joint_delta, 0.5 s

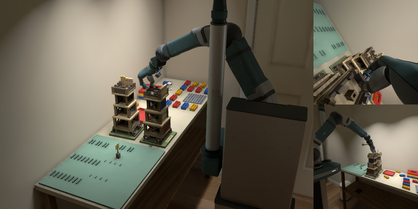R joints -69 28 89 24 -28, 294 598 287, 29 -2 -96, -2 100 -3, 5, tips 15 36 124, 20 56 125, 5 55 125. Torso joints 676. Base. Camera -1066 -63 931, 82 37 -44, 40 -92 -3

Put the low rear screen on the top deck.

R499505508487495495t500500500i500499500m500500500 B500500500
